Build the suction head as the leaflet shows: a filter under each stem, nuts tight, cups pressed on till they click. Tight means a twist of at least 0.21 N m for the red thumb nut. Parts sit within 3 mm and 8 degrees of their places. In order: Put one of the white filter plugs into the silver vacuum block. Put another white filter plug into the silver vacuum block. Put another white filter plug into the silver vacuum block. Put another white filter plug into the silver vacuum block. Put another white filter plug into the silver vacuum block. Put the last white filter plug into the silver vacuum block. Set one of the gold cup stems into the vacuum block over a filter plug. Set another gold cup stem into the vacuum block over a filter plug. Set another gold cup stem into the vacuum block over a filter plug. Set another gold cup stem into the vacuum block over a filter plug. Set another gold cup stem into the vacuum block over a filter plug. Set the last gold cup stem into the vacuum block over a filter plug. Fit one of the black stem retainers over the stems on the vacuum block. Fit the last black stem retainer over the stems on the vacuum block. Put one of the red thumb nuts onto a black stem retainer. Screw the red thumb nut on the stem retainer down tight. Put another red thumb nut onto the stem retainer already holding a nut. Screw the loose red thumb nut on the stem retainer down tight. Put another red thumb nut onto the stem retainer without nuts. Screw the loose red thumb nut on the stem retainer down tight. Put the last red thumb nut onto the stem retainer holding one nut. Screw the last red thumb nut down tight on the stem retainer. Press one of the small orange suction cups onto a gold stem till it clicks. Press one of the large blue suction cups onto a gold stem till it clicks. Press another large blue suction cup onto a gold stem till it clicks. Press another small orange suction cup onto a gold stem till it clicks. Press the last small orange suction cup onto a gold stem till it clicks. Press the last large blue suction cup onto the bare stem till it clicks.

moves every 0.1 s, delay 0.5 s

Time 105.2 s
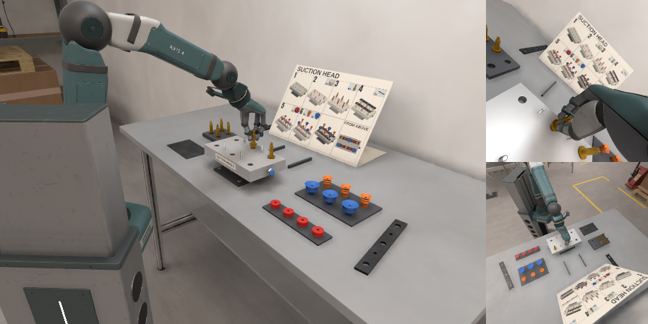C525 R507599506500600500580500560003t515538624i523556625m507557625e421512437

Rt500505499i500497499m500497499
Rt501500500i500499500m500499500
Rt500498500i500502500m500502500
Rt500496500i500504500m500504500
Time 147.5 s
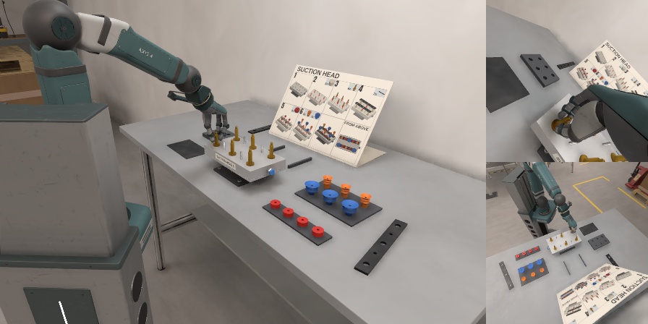C525 R478601513500600500565500576017t516531625i524563625m506563625e409512427

hold
R500491500t500490500i500510500m500510500
R500482500
R500476500
R500476501
R502476506
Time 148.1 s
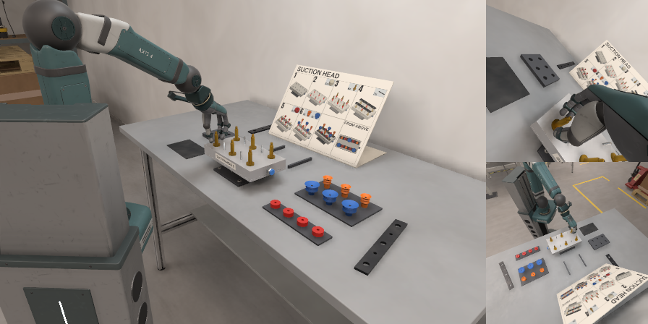C525 R478601513500600500565500576024t516527624i524566625m506566625e409512427

R506477513501499500500
R512479527501498499500
R517482540502497498500
R520485548503497498500
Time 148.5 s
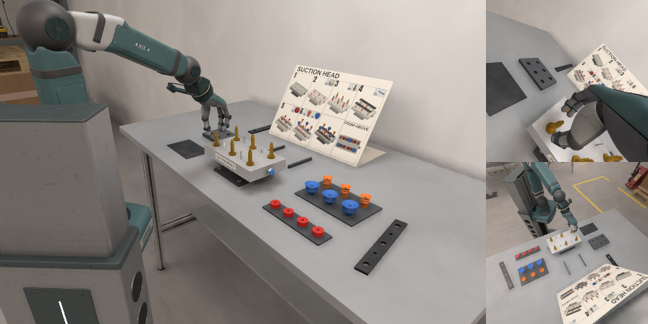C525 R478592513500600500565500576043t515518624i524576626m506576625e407512424

R520487549503497498500
R520488549504497497500
R520489550504497497500
R520490550504497497500
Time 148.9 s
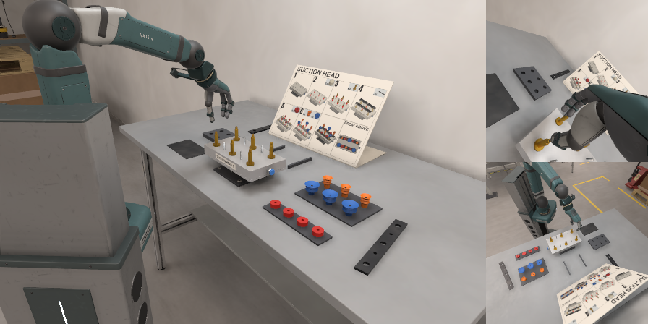C525 R482583523502600502563498578044t515517624i524576625m506576625e412512430

R521490550504498497500
R521490550504498497500
R521490550504498498500
R521490550504498498500
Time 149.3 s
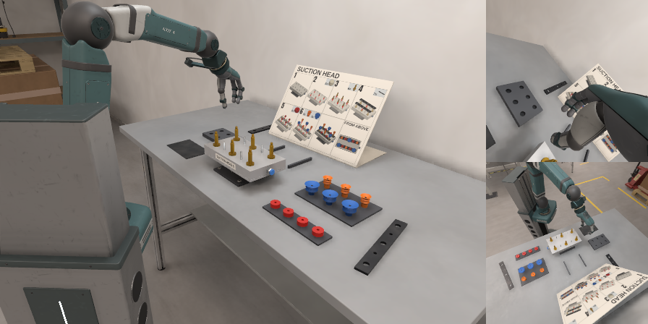C525 R491578544504600506559493580044t515517624i524576625m506576625e423514445

R521491550504498497500
R521492550504498497500
R521493549504499497500
R518496543504499498500
